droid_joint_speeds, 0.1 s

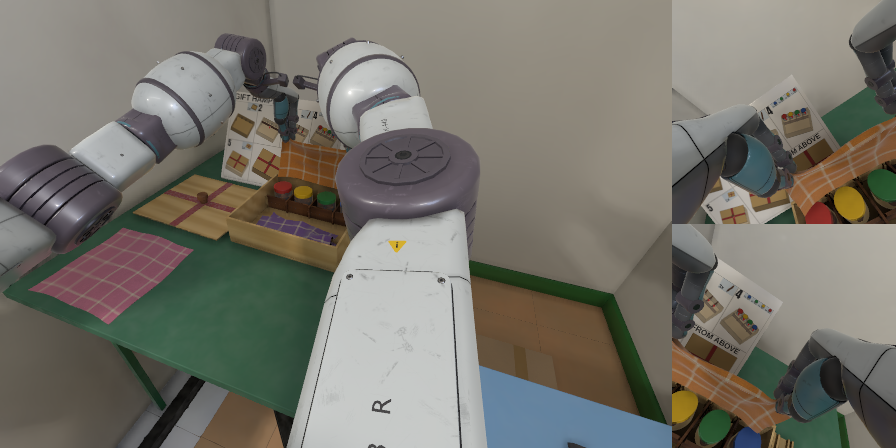R joints 132 1 -100 29 -101 60 -141, 1099 1 1027, 6 -1 -100, 99 -9 6, 0, tips 19 47 154, 29 62 155, 7 63 155. L joints 118 11 -43 32 43 -67 6, 1115 190 1029, 7 -1 -100, -99 9 -7, 0, tips 21 -49 154, 33 -63 155, 6 -61 154. Torso joints 339. Base. Camera 312 -190 1376, 77 22 -60, 29 -96 1

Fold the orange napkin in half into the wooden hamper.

[-0.01, 0.05, -0.02, 0.12, -0.03, -0.01, 0.08, 1.00, 0.000, 0.000, 0.000, 0.000, 0.000, 0.000, 0.000, 0.000, 0.000, 0.00, 0.00, -0.01, 0.01, 0.01, -0.09, -0.01, 1.00, 0.000, 0.000, 0.000, 0.000, 0.000, 0.000, 0.000, 0.000, 0.000, 0.000, 0.000, 0.000, 0.00]
